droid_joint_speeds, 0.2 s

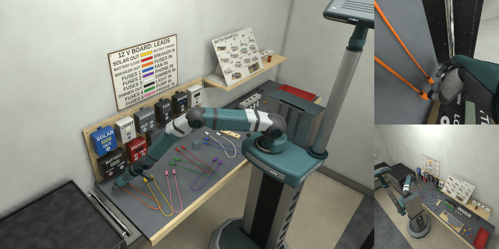R joints 40 76 67 -12 -56, 610 -490 865, -3 -63 -78, 100 2 -6, 10, tips 17 29 106, 18 65 107, 6 43 74. Torso joints 777. Base. Camera 975 512 1951, -52 -63 -57, -77 64 0

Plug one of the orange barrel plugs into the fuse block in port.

[-0.01, 0.18, -0.19, 0.02, 0.00, 0.89, 0.000, 0.000, 0.000, 0.000, 0.000, 0.000, 0.000, 0.000, 0.000, 0.000, 0.000, 0.000, 0.00]
